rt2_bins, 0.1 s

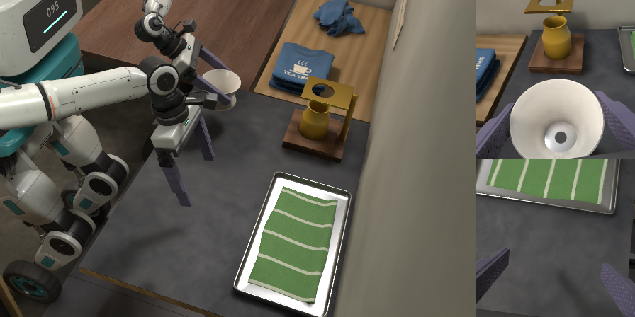R 575 -214 180, 31 -1 -95, -4 -100 0, 128. L 534 153 144, 77 17 -62, 22 -98 0, 107. Base. Camera 788 -866 969, -13 68 -72, 96 27 8

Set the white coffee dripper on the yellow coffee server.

0 128 128 128 128 128 128 1 146 130 140 128 128 128 62 128 128 128
